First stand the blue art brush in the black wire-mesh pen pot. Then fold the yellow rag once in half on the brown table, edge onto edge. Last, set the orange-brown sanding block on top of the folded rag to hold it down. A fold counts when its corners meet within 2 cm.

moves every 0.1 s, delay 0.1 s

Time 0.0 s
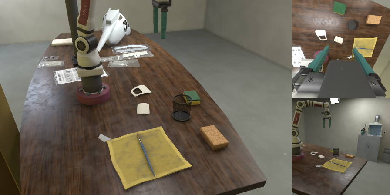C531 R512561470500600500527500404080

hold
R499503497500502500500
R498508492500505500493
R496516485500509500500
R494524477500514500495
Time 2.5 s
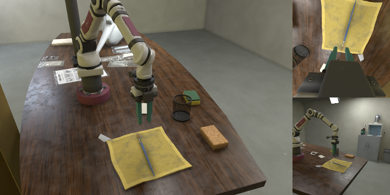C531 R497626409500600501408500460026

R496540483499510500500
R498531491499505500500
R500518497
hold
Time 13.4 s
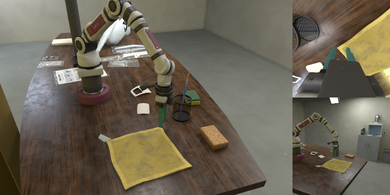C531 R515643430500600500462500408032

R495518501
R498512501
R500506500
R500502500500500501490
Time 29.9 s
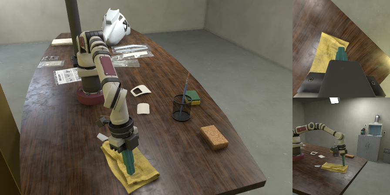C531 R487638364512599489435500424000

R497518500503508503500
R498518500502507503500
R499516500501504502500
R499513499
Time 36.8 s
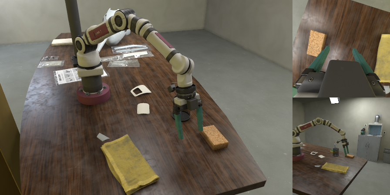C531 R542633404516596478410505457077

R541507533500509498500
R537512530500509498500
R527513522500506498500
R517511513500503498500
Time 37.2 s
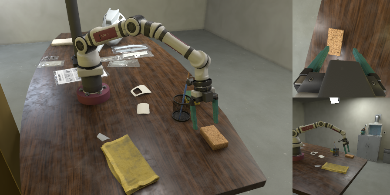C531 R558635418515596476405507469080

R508507506
R503503502501501499500
hold
R499500499500500500500
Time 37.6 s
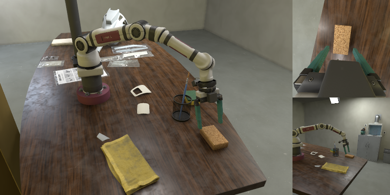C531 R563638422516596476404509472080

hold
R500500500
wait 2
R501505499
R502511498
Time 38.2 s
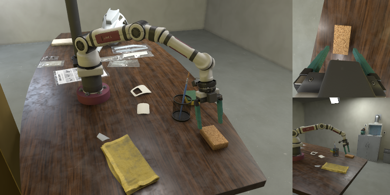C531 R563638422516596476404509472080

R503518496500501500500
R504521495
R504519496
R503513497
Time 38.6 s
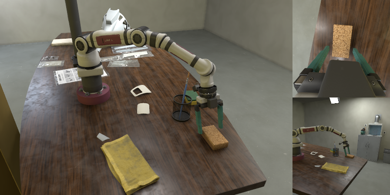C531 R564645420515596476404508473080

R501506498
hold
R501500500
R501500500500500500494
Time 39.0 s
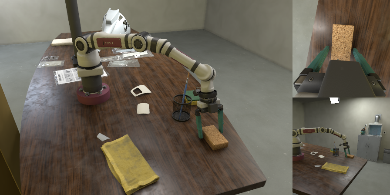C531 R564648420515596476404508473080

R500500500
hold
R500500500500500500494
hold
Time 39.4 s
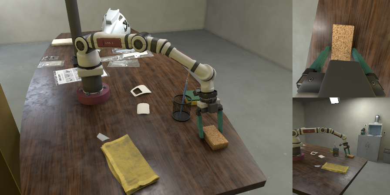C531 R565648420515596476404508473074

R500500500500500500494
hold
R500500500500500500494
hold
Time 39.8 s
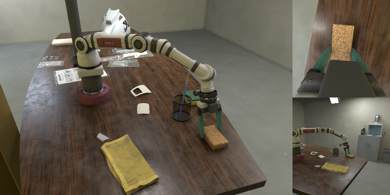C531 R565648420515596476404508473063

R500500500500500500494
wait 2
R498492499
R494483498500499500500
R484472495500498500500
R474465491500497500500
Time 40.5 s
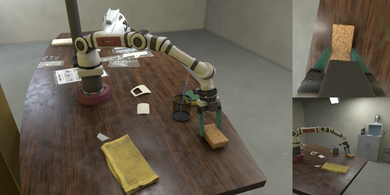C531 R564645419516596476404509473063

R462470487500496500500
R453481485500496501500
R448491483501496501500
R447497482501496501500
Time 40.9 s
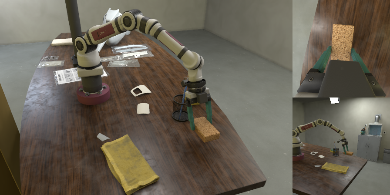C531 R549634414518595476406510467063

R446499481500496501500
R445500481500496502500
R445500481500496502500
R446499481500496501500
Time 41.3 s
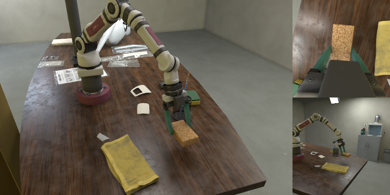C531 R528633407519596478408510462063

R446499482500496501500
R446500482500496501500
R446502481500496501500
R446504481500496501500
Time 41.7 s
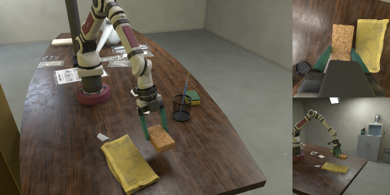C531 R506632400521596479411510456063

R448509482500496501500
R453514484499497501500
R466515488499498501500
R478514492500498501500
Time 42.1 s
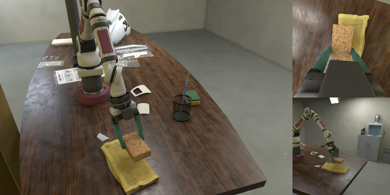C531 R485636392522596480413510451063

R489509496
hold
hold
hold
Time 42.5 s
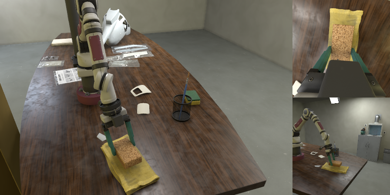C531 R479640390521596481414509450063

hold
R500507500
R500514500
R500516500
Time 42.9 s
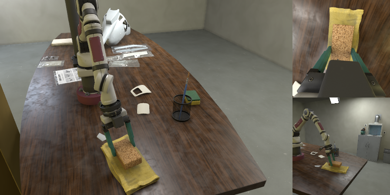C531 R479642390521596481414509450063

R500513500
R500507500
hold
hold
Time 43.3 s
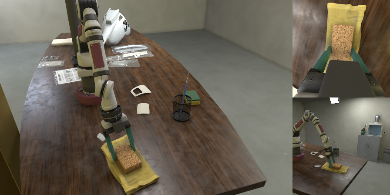C531 R479646390521596481414509450063

hold
R500500500500500500517
hold
hold
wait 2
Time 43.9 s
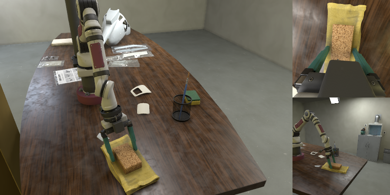C531 R479646390521596480414509450080

hold
R499497501
R498491502
R496481503
R495470504
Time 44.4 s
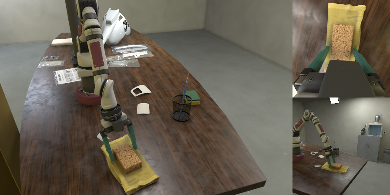C531 R479644391521596480414509450080

R495461505
R496457504
R497462502
R498472502
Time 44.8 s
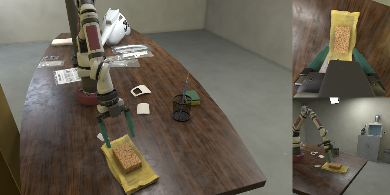C531 R477629393521596480414509450080

R499484501
R500493500
hold
hold
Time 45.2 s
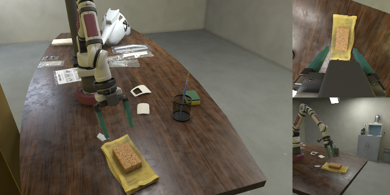C531 R476622393521596480414509450080

hold
R501508500
R501518499
R502531498
R503540497
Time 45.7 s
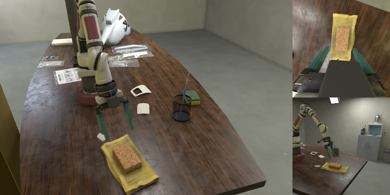C531 R476625393521596481414509450080

R505540496
R505534495
R505525495
R504518497
